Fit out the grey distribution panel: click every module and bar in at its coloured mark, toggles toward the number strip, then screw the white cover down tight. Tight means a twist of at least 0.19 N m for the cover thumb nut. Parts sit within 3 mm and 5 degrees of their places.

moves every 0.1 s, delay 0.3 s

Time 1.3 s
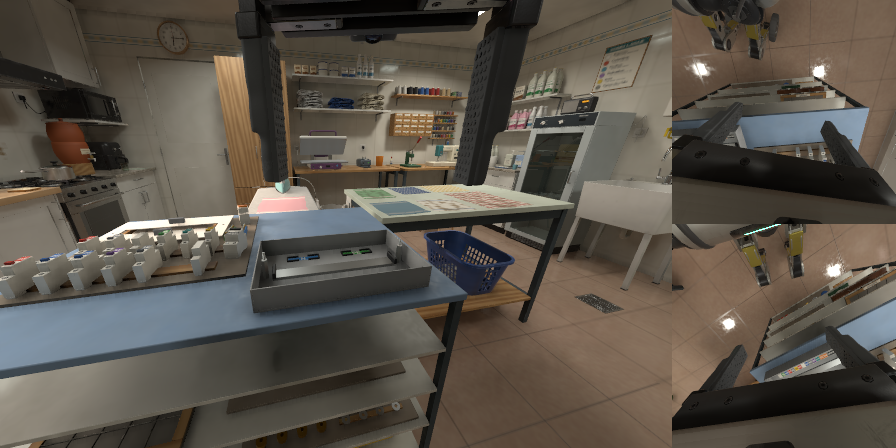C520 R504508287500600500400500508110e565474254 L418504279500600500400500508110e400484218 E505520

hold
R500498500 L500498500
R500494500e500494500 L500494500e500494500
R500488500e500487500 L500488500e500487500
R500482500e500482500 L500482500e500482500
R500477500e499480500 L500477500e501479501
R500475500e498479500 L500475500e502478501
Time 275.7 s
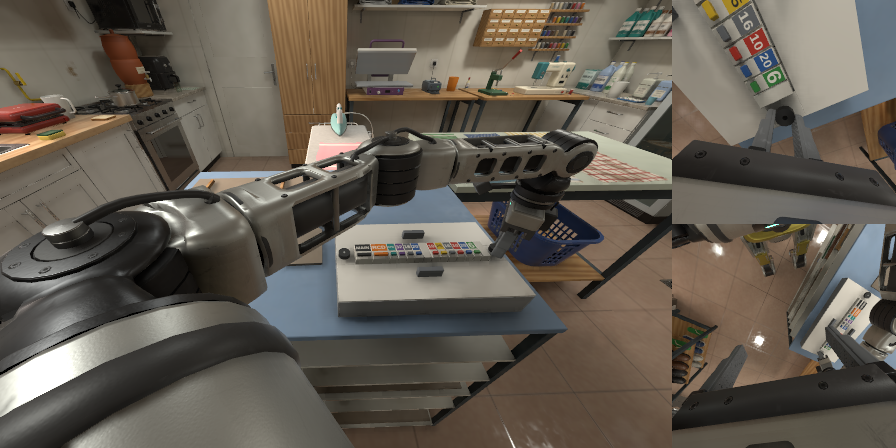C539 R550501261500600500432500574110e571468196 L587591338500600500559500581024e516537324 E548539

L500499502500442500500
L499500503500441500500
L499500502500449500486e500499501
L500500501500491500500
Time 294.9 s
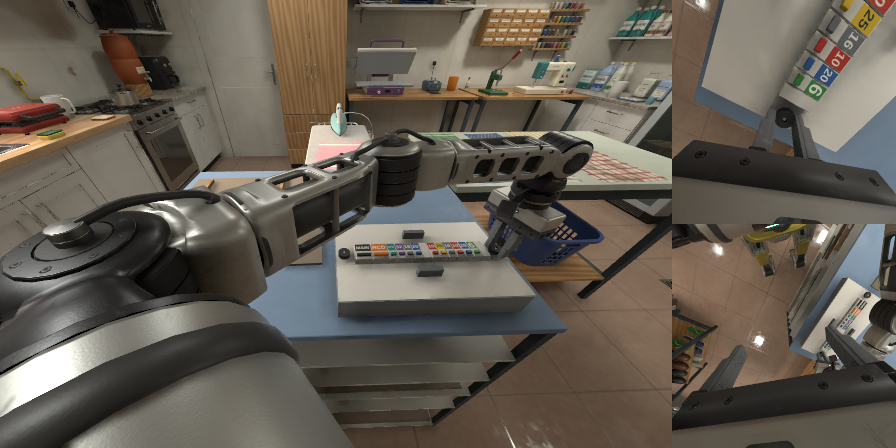C539 R550500261500600500432500574110e571468196 L587592338500600500487500599023e516538324 E548539

L500499499500509500505
L500500501500465500500
L500501502500445500500e502499499
L500501502500441500500
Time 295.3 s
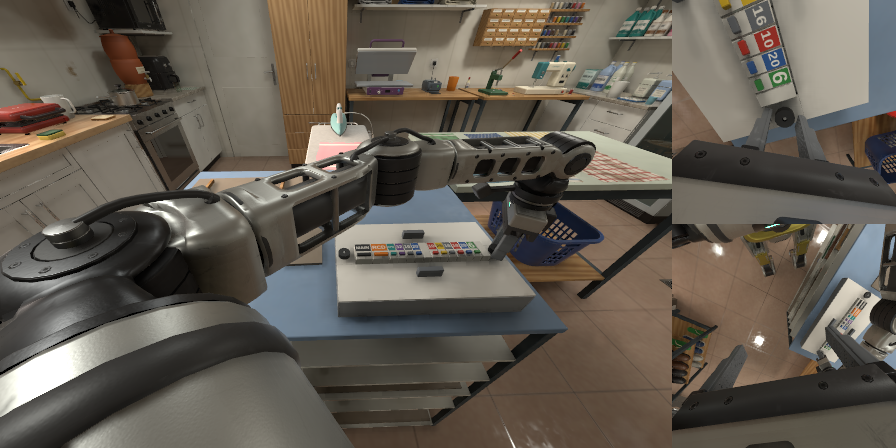C539 R550500261500600500432500574110e571468196 L587592338500600500543500590029e516537324 E548539

L500500502500441500500
L499500502500450500492
L500500500500491500500
L500500499500535500500e499496501
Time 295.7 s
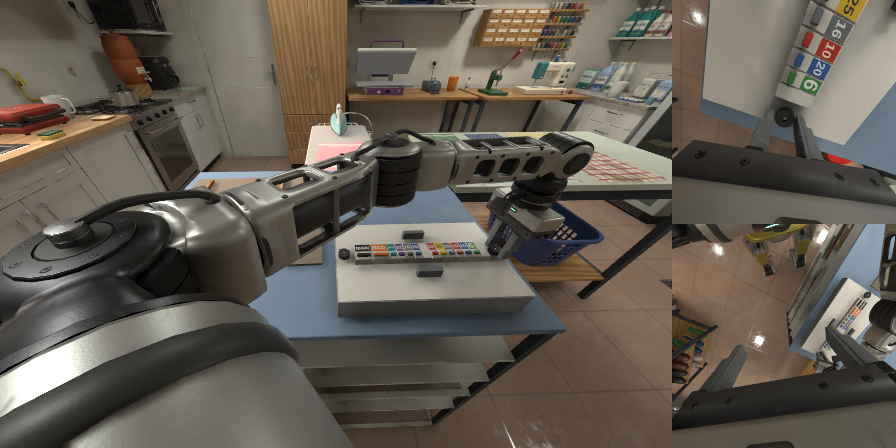C539 R550501261500600500432500574110e571468196 L587592339500600500451500587024e517538324 E548539

L500500498500555500500
L500500498500559500500
L500500498500559500500
L499500498500554500500
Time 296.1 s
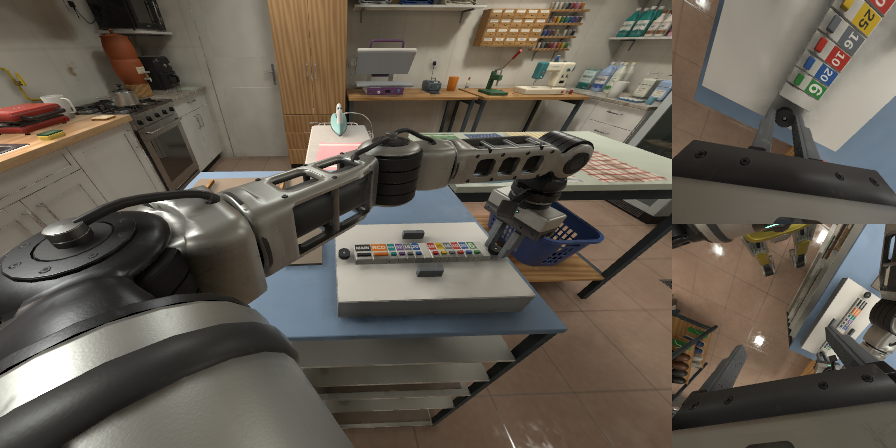C539 R550500261500600500432500574110e571468196 L587592338500600500498500600024e516537324 E548539

L499500499500534500500
hold
L500500500
hold
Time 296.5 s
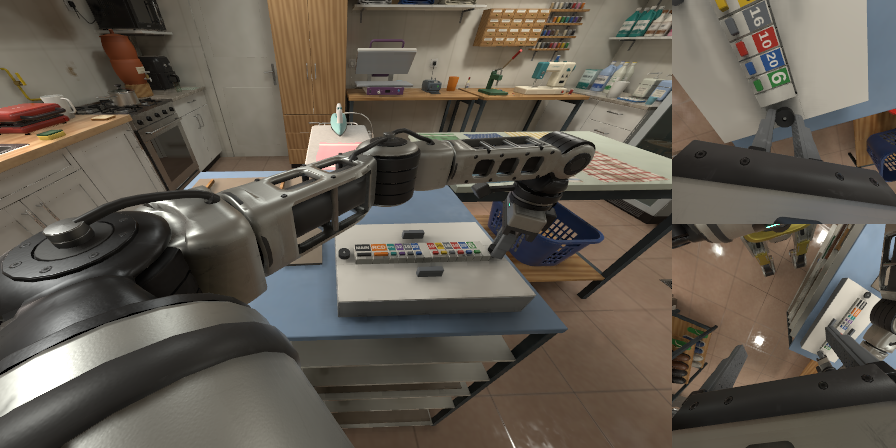C539 R550500261500600500432500574110e570467196 L587592338500600500557500582024e516538325 E548539

L500500500500496500510
L500500501500475500504e500497500
L501500502500453500500
L500500502500443500500
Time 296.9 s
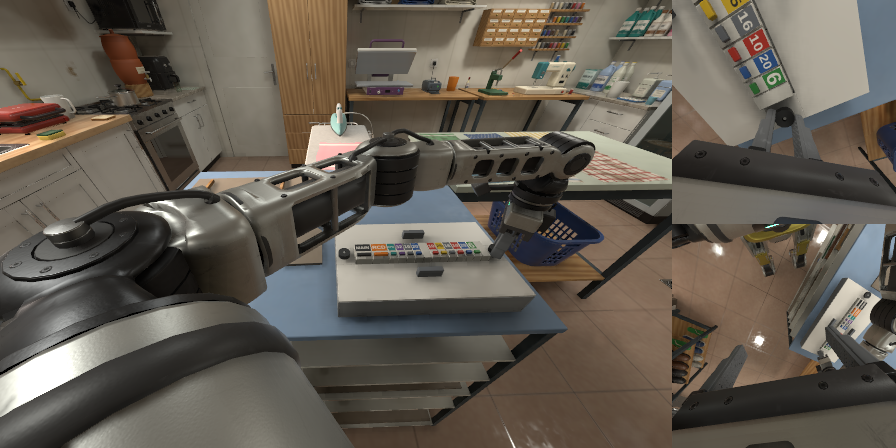C539 R550500261500600500432500574110e570468196 L587592338500600500557500582024e516538324 E548539

L500500502500441500500
L500500502500441500500e500500499
L499500501500450500492
L500500500500491500500
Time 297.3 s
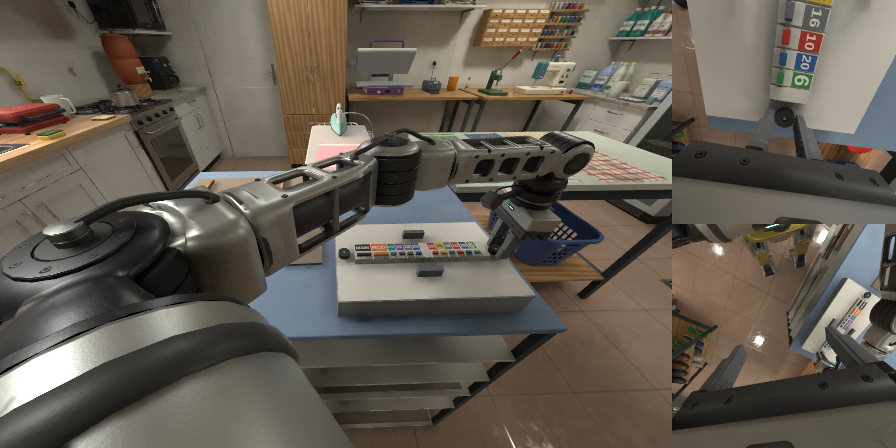C539 R550501261500600500432500574110e571468196 L587592339500600500469500595028e516538324 E548539

L500500499500535500500
L500500498500555500500e501498501
L500500498500559500500
L500500498499559500500
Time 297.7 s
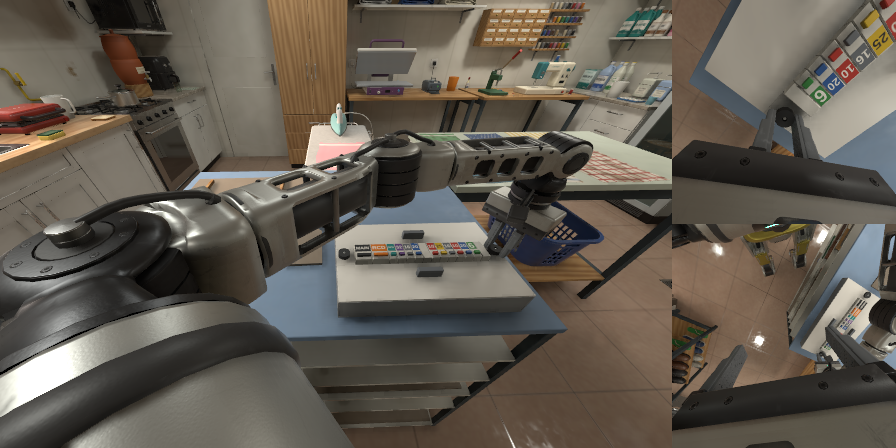C539 R550501261500600500432500574110e571468196 L587592339500600500465500594023e516538324 E548539

L499500498500551500510
L500500500500509500505
L500500501500464500500e503497499
Re499501500 L500500501500445500500
